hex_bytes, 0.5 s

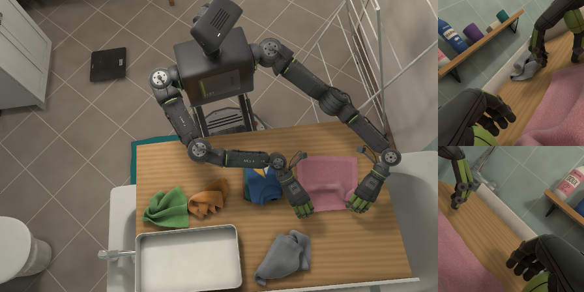R 186 1363 283, 21 91 -37, 46 -42 -78, 49, tips 15 15 125, 21 80 125, 4 78 125, -13 77 122, -28 80 110. L 373 1364 300, -27 91 -32, 56 42 71, 51, tips 15 -14 124, 21 -80 125, 4 -79 125, -12 -75 122, -29 -78 110. Base. Camera 2248, -10 92 38, 99 11 0

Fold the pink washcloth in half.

7F883A7C482D80B8037898018148047FD7EF8038008008007FD80F7FD80C80D7FA7AE7FF7987C27F07ED7918007E680B80280D8088008008007FD7DA8028087EB7FD800800800
